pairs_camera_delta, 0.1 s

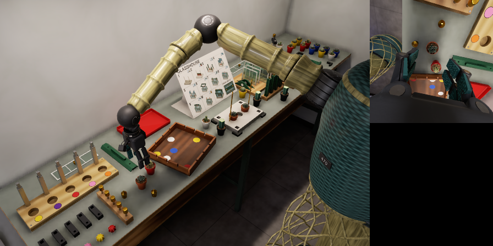R -196 150 1348, 7 75 65, -67 -45 59, 68. Base. Camera 1134, 0 -79 -62

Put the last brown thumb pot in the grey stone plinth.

position x=-3 y=+32 z=+25 rotation rx=+0.2 ry=-2.4 rz=-2.2 | base forward=+0 left=+0 turn_left=+0.0
